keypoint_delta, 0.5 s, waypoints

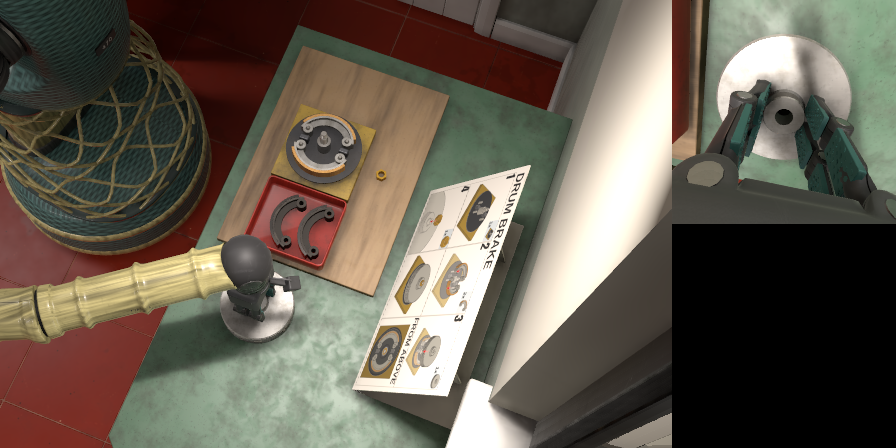R -132 1711 466, 1 100 0, -36 0 -93, 38. Camera 1766, 1 94 34, 100 -1 0

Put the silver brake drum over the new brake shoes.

R502471505487500465514500536
